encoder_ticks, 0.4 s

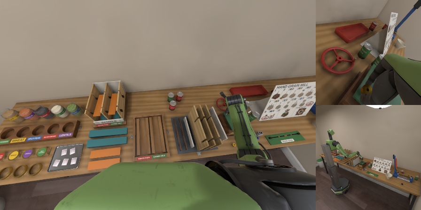R joints 11 36 83 -82 71, 475 -503 145, 0 -1 -100, 27 -96 0, 9, tips 15 29 124, 15 62 125, 6 45 63, -10 44 55. Torso joints 922. Base. Head 0 58. Camera 119 -1 803, 53 0 -85, 0 -100 0
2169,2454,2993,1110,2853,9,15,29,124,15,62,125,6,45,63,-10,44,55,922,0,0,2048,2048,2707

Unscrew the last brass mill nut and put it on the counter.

2171,2457,3002,1095,2858,0,16,40,121,17,51,122,6,45,62,-10,44,55,922,0,0,2048,2048,2707
